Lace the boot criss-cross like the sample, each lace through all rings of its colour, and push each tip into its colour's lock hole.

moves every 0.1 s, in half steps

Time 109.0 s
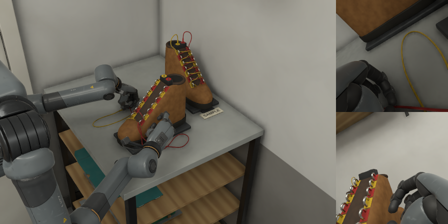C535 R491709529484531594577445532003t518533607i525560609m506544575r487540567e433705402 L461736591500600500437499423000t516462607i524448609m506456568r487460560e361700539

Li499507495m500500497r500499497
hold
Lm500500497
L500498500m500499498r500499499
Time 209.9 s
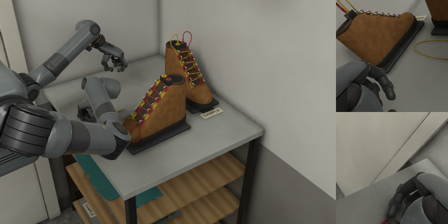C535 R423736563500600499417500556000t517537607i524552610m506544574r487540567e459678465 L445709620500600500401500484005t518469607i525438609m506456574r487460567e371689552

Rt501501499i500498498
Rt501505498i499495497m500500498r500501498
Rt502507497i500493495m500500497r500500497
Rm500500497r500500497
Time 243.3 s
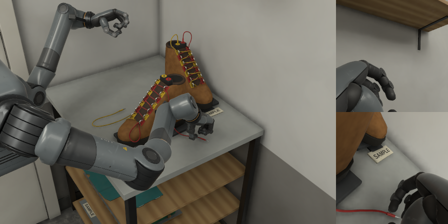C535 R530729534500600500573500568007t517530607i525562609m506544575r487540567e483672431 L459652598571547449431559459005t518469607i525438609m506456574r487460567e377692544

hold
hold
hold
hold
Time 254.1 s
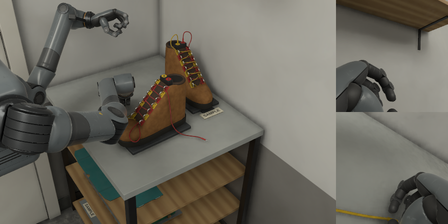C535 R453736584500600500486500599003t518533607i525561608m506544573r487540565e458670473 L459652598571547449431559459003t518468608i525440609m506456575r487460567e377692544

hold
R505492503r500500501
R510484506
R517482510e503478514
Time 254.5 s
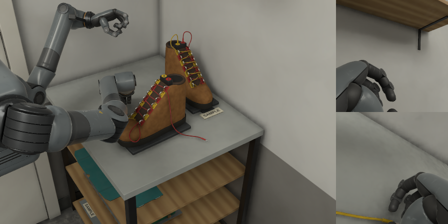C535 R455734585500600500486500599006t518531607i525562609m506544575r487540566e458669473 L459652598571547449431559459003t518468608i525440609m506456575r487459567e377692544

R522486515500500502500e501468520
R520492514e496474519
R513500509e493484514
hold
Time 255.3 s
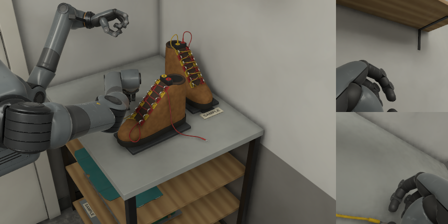C535 R459733588499600500486500599006t518531607i525562609m506544575r487540566e457663477 L459652598571547449431559459003t518468608i525440609m506456575r487459567e377692544

R498500499500502500500
R490502492500510498500
R482506486500522498500
R477508481500526500500
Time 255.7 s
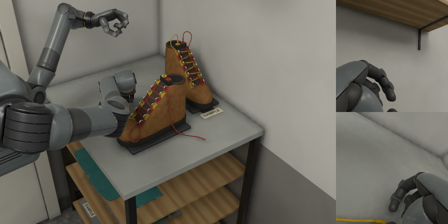C535 R456733586500600500497500600006t518531607i525562609m506544575r487540566e459666475 L459652598571547449431559459003t518468608i525440609m506456575r487460567e377692544

R477506483500524500500
R485504491500516500500
R495504497
R500508500
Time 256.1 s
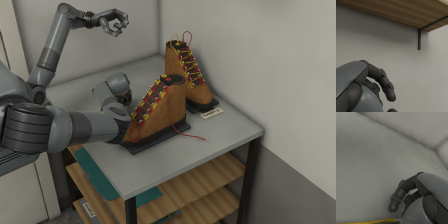C535 R453735584500600500506500600006t518531607i525562609m506544575r487540566e460669471 L459652598571547449431559459003t518468608i525440609m506456575r487459567e377692544

R500514500
R500510500
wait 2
R500502498
R498502499
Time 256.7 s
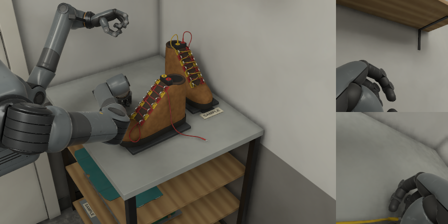C535 R453736584500600500506500600006t518531607i525562609m506544575r487540566e459670472 L459652598571547449431559459003t518468608i525440609m506456575r487459567e377692544

Rt500505500i500495500
hold
Ri500495500
Rt500502500i500495500
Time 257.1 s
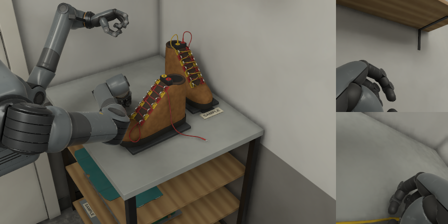C535 R453736584500600500506500600000t518535607i525558609m506544575r487540566e459670472 L459652598572547449431559459003t518468608i525440609m506456575r487459567e377692544

R500502500t500502500i500495500
Rt500502500i500495500
Rt500503500i500496500
Rt500499500i500501500
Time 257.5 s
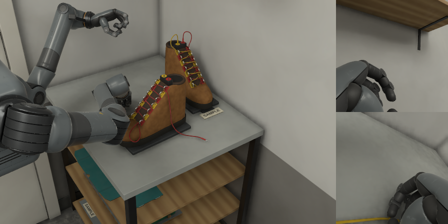C535 R453736584500600500506500600000t518537607i524553609m506544575r487540566e459670472 L459652598572547449431559459003t518468608i525440609m506456575r487459567e377692544

Rt500501499i500498499m500500499
Rt501504498i500496497m500500497r500500497
Rt501506498i500494497
Rm500500497r500500497
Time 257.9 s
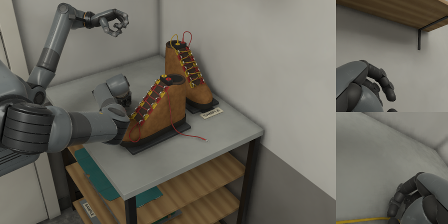C535 R453736584500600500506500600000t518537607i524553608m506544572r487540564e459670472 L459652598571547449431559459003t518468608i525440609m506456575r487460567e377692544

Rt501506498m500500497r500500497
Ri500493497m500500497r500500497
Ri499493496m500500497r500500497
Rm500500497r500500497
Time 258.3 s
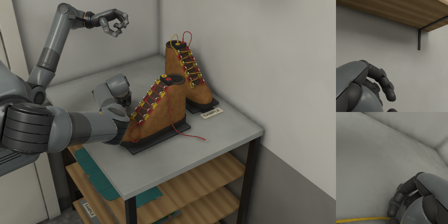C535 R453736584500600500506500600000t517538607i524552609m506544569r487540561e459670472 L459652598572547449431559459003t518468608i525440609m506456575r487460567e377692544

hold
Rm500500497r500501498
hold
hold
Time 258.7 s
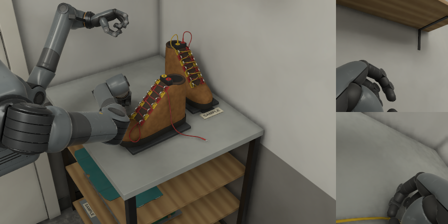C535 R453736584500600500506500600000t517538607i524552609m506544565r487541558e459670472 L459652598572547449431559459003t518468608i525440609m506456575r487459567e377692544

Rm500501498r500501499
hold
hold
hold
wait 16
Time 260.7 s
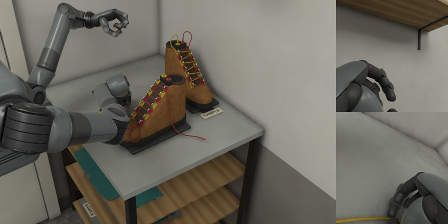C535 R453736584500600500506500600000t517538607i524552609m506545563r487542557e459670472 L459652598571547449431559459003t518468608i525440609m506456575r487459567e377692544

hold
hold
hold
hold
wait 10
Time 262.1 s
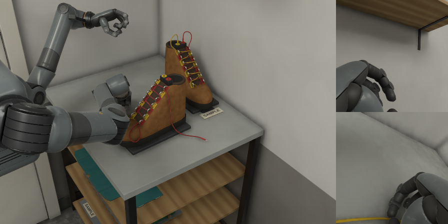C535 R453736584500600500506500600000t517538607i524552609m506545563r487542557e459670472 L459652598571547449431559459003t518468608i525440609m506456575r487459567e377692544

R501494498500498500500
R501484496498494499500
R501468494497480495500
R500452490494466491500 L500500498
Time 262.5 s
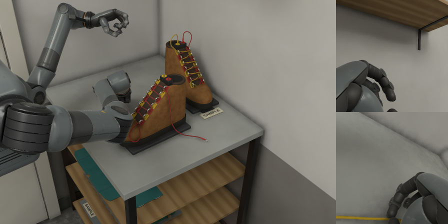C535 R453732583503600498496502600000t517538607i524552609m506545563r487542557e462668471 L459652598571547449431559459003t518468608i525440609m506456575r487460567e377692544

R500442484491452490500 L501502498499500502500
R498440476488440486500 L503506495498500507500
R499442469486436485500 L509518487495500522500
R501446463486434485500 L518532479493502539500
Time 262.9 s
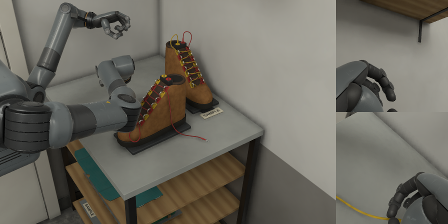C535 R454719577516598493454513588000t517538607i524552609m506545563r487542557e468659472 L461655596565554447424549457003t518468608i525440609m506456575r487460567e377692545

R501454452486434485500 L527546469490502552500
R503464444486434485500 L533558459490502562500
R503472437486434487500 L536572452494502561500
R505480435486434487500e525474484 L536584446499502556500
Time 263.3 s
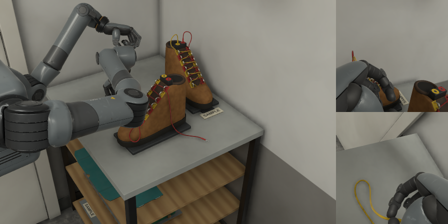C535 R455711565530595496420528554000t517538607i524552609m506545563r487542557e474652469 L467670586536573442410509457003t518468608i525440609m506456575r487460567e377689549

R504488433486436485500e523476484 L530592437507500535500
R504494431486436483500e520482483 L520596431515500513500
R501496430486434485500e520484481 L505594427523500484500
R503498429486436485500 L491590428525500459500e401570413
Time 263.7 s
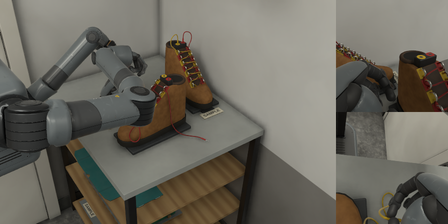C535 R456710550542591505409541507000t517538607i524552609m506545563r487542557e479648465 L471692572535581452410513458003t518468608i525440609m506456575r487459567e372697539

R511502434488446486500 L477584431517500444500e370556416
R518504440489456490500 L468576436506502439500e372536422
R529506452492474494500 L464570445494504440500e396518435
R540506463497490497500 L465566457487506448500
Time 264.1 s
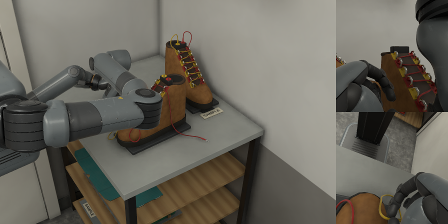C535 R461710539546588512414547480000t517538607i524552609m506545563r487542557e484646458 L465708558565560453424551460003t518468608i525440609m506456575r487459567e346706522

R545506473498496499500 L473556472487504462500
R539504482 L482542484488502478500e483500481
R532500494 L492526492493502489500e487496505
R526498504 L496514501e491496515
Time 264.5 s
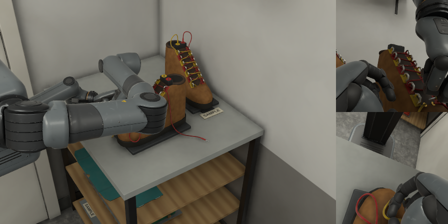C535 R469711536546588512415547478000t517538607i524552609m506545563r487542557e487646454 L462715555572547449432560458003t518468608i525440609m506456575r487459567e340706517

R516498506 L499506502e496498509
R510498506 L500502500
hold
hold
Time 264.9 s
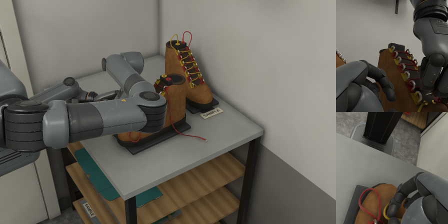C535 R471711537546588512415547478000t517538607i524552609m506545563r487542557e487645454 L462716555572547449431559458003t518468608i525440609m506456575r487459567e339706518

hold
R500500500
R502500501500502498500
R507500502500504498500
R509502504500504498500
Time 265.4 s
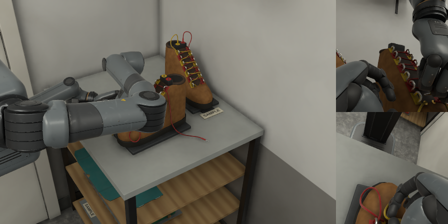C535 R472711537547588511415548480000t517538607i524552609m506545563r487542557e486645455 L462716555572547449431559458003t518468608i525440609m506456575r487459567e339706518

R509502504499504496500
R507500502 L500500500500502500500
R505500503500502498500
R505502503500502498500
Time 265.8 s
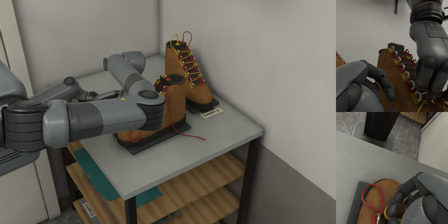C535 R474711538549587509415550482000t517538607i524552609m506545563r487542557e486645455 L462716555571547448431559459003t518468608i525440609m506456575r487459567e339706518

R505504503 L500500498
R503502503
R499500504
R497500505
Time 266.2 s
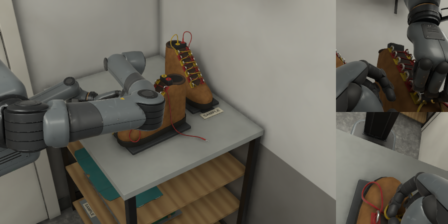C535 R474711539549587509415550482000t517538607i524552609m506545563r487542557e485645456 L462716555571547448431559459003t518468608i525440609m506456575r487459567e339706518

R495502505 L498500500
R494502508502500501500
R494502508507502502500
R494504508513504503500
